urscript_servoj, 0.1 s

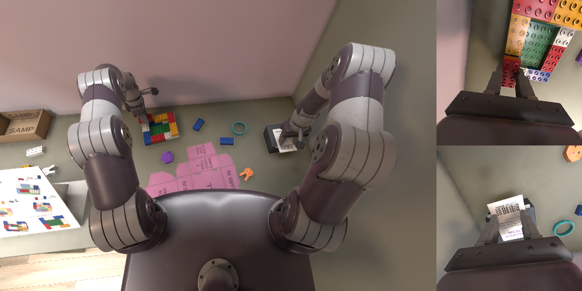R joints 16 31 38 93 0 18 -20, 405 -289 102, 0 0 -100, -6 100 0, 46. L joints 17 61 24 53 0 42 89, 548 339 67, 0 0 -100, -96 -28 0, 30. Torso joints 790. Base. Head 0 63. Camera 7 0 845, 45 0 -89, 0 -100 0
servoj([0.2853, 0.5384, 0.6661, 1.6297, 0.0020, 0.3071, -0.3453]) # right
rq_move(130) # right
servoj([0.3008, 1.0684, 0.4113, 0.9258, 0.0065, 0.7323, 1.5518]) # left
rq_move(173) # left
set_torso([0.790])
set_base([0.000, 0.000, 0.0000])
set_head([-0.0015, 1.0986])

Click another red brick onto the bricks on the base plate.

servoj([0.2995, 1.0938, 0.4105, 0.9112, 0.0061, 0.7209, 1.5532]) # left
rq_move(255) # left
set_base([0.000, 0.000, -0.0002])
